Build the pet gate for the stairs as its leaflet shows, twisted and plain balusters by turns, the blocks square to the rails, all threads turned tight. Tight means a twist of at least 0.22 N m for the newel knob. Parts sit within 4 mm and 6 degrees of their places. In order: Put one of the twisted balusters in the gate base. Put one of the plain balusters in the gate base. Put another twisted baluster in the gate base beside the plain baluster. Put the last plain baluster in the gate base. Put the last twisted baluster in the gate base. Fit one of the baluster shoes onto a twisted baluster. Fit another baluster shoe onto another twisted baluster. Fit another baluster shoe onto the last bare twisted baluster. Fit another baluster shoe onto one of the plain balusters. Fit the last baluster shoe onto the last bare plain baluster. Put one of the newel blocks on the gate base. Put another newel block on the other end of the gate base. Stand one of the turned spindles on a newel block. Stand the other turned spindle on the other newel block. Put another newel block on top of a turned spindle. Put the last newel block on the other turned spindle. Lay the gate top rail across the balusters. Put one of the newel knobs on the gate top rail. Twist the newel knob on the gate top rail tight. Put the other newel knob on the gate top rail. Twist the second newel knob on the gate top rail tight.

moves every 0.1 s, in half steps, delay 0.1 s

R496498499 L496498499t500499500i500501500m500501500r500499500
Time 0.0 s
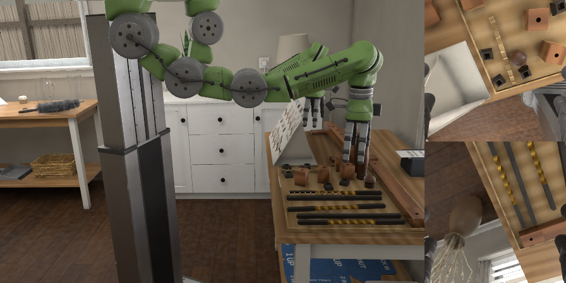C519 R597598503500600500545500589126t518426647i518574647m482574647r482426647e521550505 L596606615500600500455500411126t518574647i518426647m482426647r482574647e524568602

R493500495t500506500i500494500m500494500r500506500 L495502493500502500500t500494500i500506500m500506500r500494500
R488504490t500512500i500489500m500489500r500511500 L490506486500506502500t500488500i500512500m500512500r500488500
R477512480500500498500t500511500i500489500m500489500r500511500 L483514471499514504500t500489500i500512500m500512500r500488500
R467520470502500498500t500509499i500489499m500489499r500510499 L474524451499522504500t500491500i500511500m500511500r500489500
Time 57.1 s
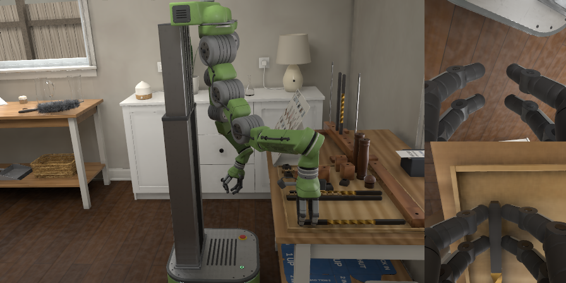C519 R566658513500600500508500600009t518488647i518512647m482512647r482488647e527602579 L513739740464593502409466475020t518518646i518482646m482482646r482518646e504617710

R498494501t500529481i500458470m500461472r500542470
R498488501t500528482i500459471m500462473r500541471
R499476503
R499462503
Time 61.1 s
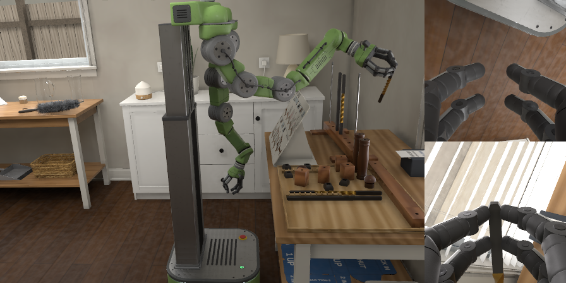C519 R673560628575543450436567462006t518489645i518511646m482512646r482490646e566578639 L513739740464593501409466475020t518518646i518482646m482482646r482518646e504617710

R498468606477478493500
R496472606475480493500
R492480607475480493500
R488484607475478493500
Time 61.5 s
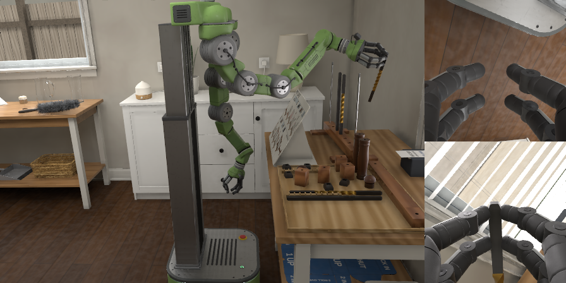C519 R673554651584530455447560440006t518489645i518511646m482512646r482490646e563577649 L513739740464593501409466475020t518518646i518482646m482482646r482518646e504617710

R482490609475478493500
R480494607475480493500
R477500606475480495500
R473502605475478495500
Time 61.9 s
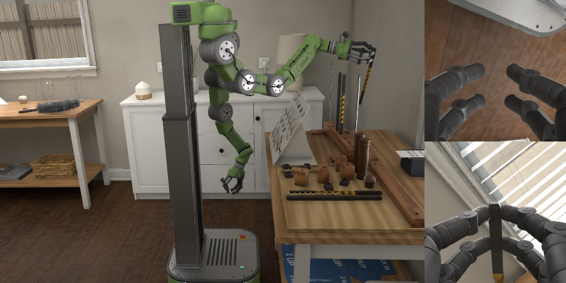C519 R671552675591518463459548422006t518489645i518511646m482512646r482490646e559577658 L513739740464593501409466475020t518518646i518482646m482482646r482518646e504617710

R468508605475478495500
R465512601475478495500
R463514600475478495500
R460518599473478494500
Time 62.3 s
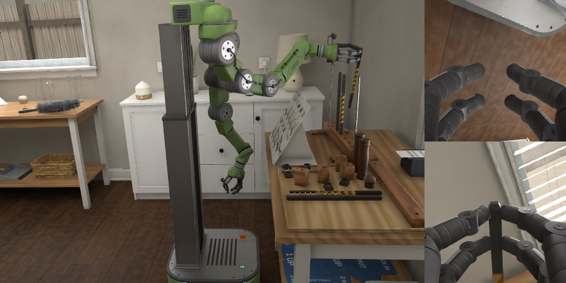C519 R664554698596510475473533409006t518489645i518511646m482512646r482490646e553579665 L513739740464593501409466475020t518518646i518482646m482482646r482518646e504617710

R455524596473478494500
R452532591473478496500
R454538580473480496500
R458544564475484495500
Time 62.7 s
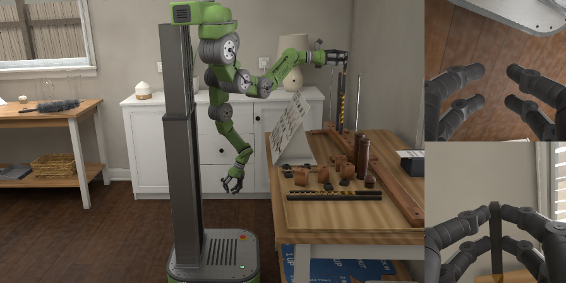C519 R655560719599503489489514402006t518489645i518511646m482512646r482490646e546581669 L513739740464593501409466475020t518518646i518482646m482482646r482518646e504617710

R467546542480488498500
R478544524485494499500
R489534510491496499500
R494520502
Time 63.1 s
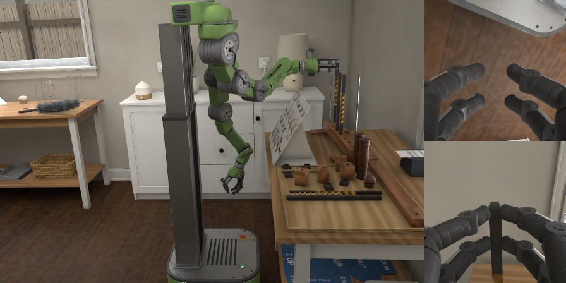C519 R650570728600500496496500400006t518489645i518511646m482511646r482490646e542585670 L513739740464593501409466475020t518518646i518482646m482482646r482518646e504617710

R497508497
hold
hold
Ri500460473m500460471
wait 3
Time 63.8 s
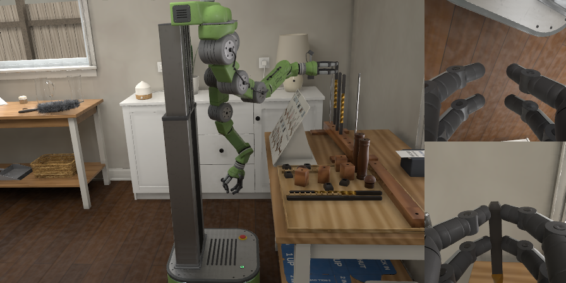C519 R650572728600500497497500400006t518489645i518511646m482511646r482490646e541586670 L513739740464593501409466475020t518518646i518482646m482482646r482518646e504617710

R498498494
R496496493
R496496495
R497496497
hold
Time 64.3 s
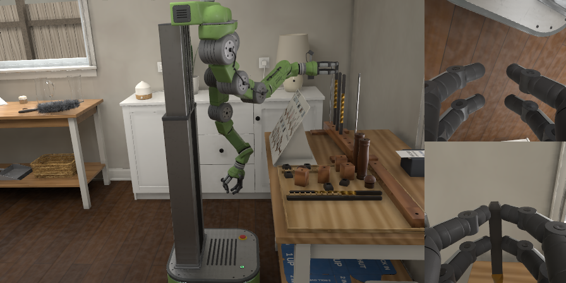C519 R650572728600500497497500400006t518489645i518511646m482511646r482490646e541587669 L513739740464593501409466475020t518518646i518482646m482482646r482518646e504617710

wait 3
R496498499
R496500499502502499500
R496502499503502501500
R497506499
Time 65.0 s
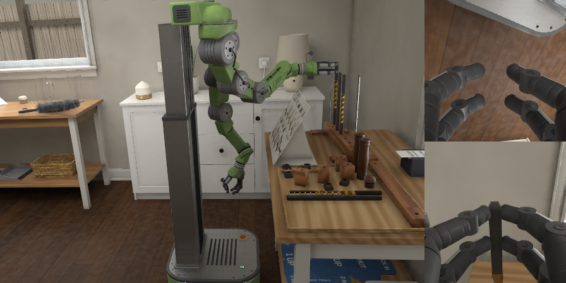C519 R649572728600500496496501400006t518489645i518511646m482511646r482490646e541587669 L513739740464593501409466475020t518518646i518482646m482482646r482518646e504617710

R497512499
R497516497
R497522497
R497528499
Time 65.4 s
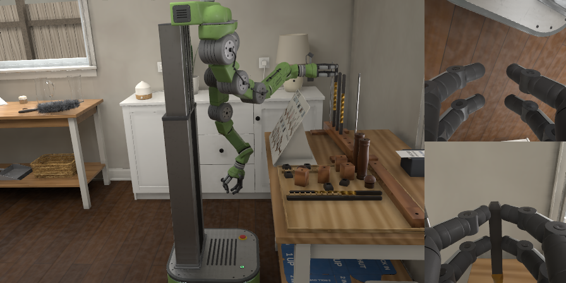C519 R649576728600501496496501400006t518489645i518511646m482511646r482490646e541587669 L513739740464593501409466475020t518518646i518482646m482482646r482518646e504617710

R497528499
R497526497
R497520497
R497510499
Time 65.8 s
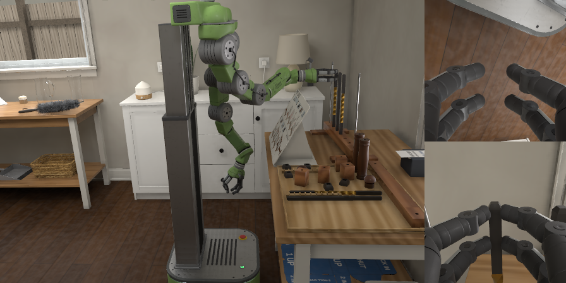C519 R649582728600501496496501400006t518489645i518511646m482511646r482490646e540589669 L513739740464593501409466475020t518518646i518482646m482482646r482518646e504617710

R497502499
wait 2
Rt500518491i500472485m500471483r500528485
Rt500504498i500493497m500492497r500507497
Rt500499500i500501500m500501500r500499500
Rt500499500i500501500m500501500
Rt500499500i500501500m500501500r500499500
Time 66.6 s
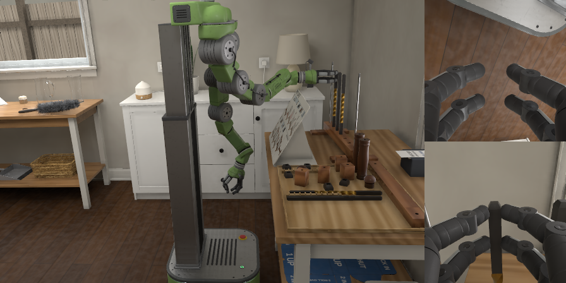C519 R649583728600501496496501400010t518487646i518513647m482513646r482487647e540589669 L513739740464593501409466475020t518518646i518482646m482482646r482518646e504617710

Rt500498500i500501500m500501500r500499500
Rt500494500i500507500m500505500r500493500
Rt500493500m500506500r500492499
Rt500496500r500494500
